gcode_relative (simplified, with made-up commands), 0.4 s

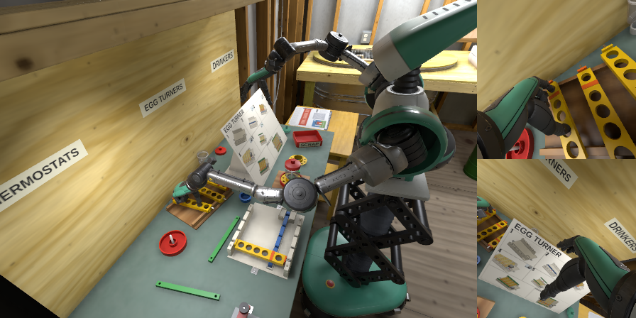R 525 8 349, 0 0 -100, 100 0 0, 96, tips 15 -12 123, 21 106 124, 4 106 125, -13 107 122, -28 104 102. L 693 353 39, 0 -1 -100, -100 -3 0, 51, tips 15 -2 124, 15 -93 126, 6 -43 67, -10 -40 60, -21 -39 54. Base. Camera 192 877 754, 36 -72 -60, -91 -40 -7

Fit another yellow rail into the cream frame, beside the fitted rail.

T2 G91 G1 X-0.9 Y0.1 Z30.0 A0.0 B0.0 C-0.5 S36.6
T2 M100 (middle) 0.0 -1.1 -2.4
T2 M100 (ring) 0.0 -0.9 -0.5
T2 M100 (little) -0.4 -1.0 -1.2
